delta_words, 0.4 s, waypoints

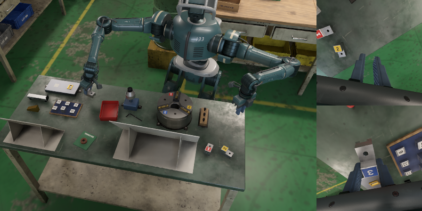R -410 1242 1204, -26 96 13, -47 -1 -88, 31. L 422 1122 947, 1 100 0, 85 -1 53, 18. Base. Camera 1326, 1 75 66, 100 -1 0

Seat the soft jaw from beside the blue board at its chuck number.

R right 80 up 85 near 23 cw 29 close 31 L down 1 B500500500
